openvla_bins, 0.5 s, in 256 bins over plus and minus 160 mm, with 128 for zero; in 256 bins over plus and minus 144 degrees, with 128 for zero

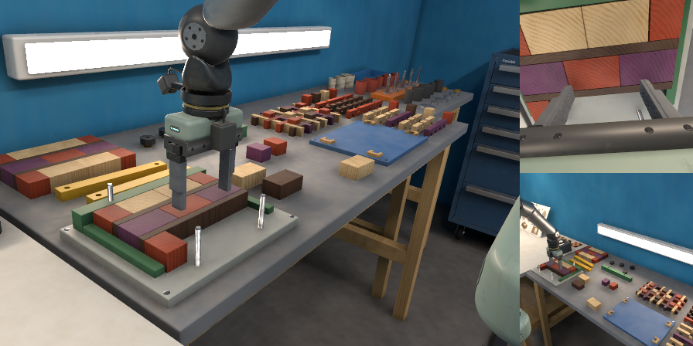R -84 27 658, -8 92 38, 62 -25 74, 85. Base. Camera 351, 7 -92 -38

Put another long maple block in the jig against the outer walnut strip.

158 95 215 128 129 128 197 128 128 128
